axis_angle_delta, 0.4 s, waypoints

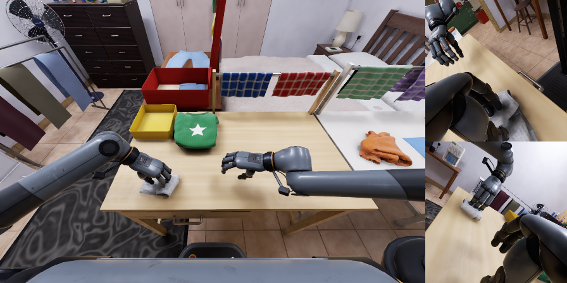R 391 -78 849, 10 35 -93, 30 89 36, 49, tips 17 14 124, 27 80 125, 6 80 125, -16 80 121. L 367 213 819, -5 0 -100, 12 99 0, 28, tips 17 -25 124, 26 -69 124, 6 -69 124, -15 -69 121. Base. Head 0 50. Camera 127 0 1350, 64 0 -77, 0 -100 0

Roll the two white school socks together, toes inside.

right position: 0.0 0.0 0.0; rotation: 0.23 0.35 -0.91 0.1; gripper: 4.9; thumb: 0.0 0.1 0.0; index: 0.0 0.0 0.0; ring: 0.0 0.0 0.0
left position: 0.0 -0.2 2.6; rotation: -0.93 0.12 -0.36 0.1; gripper: 2.8; thumb: 0.0 0.2 0.0; index: 0.0 -0.1 0.0; middle: 0.0 -0.1 0.0; ring: 0.0 0.0 0.0
base: 0.0 0.0 0.0
